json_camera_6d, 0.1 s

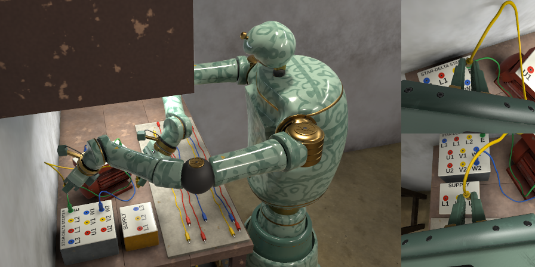R -189 148 1276, -57 79 20, -42 -50 76, 12. L -404 163 1229, -62 56 56, 26 -52 81, 12. Base. Camera 1020, 0 -83 -56
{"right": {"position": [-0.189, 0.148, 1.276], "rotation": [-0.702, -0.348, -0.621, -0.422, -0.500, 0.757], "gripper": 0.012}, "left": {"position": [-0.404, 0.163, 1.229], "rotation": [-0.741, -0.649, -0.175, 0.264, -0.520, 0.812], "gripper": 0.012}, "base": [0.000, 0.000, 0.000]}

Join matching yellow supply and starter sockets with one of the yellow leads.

{"right": {"position": [-0.194, 0.191, 1.271], "rotation": [-0.698, -0.350, -0.625, -0.425, -0.500, 0.755], "gripper": 0.000}, "left": {"position": [-0.404, 0.203, 1.236], "rotation": [-0.739, -0.652, -0.173, 0.268, -0.519, 0.811], "gripper": 0.000}, "base": [0.000, 0.000, 0.000]}
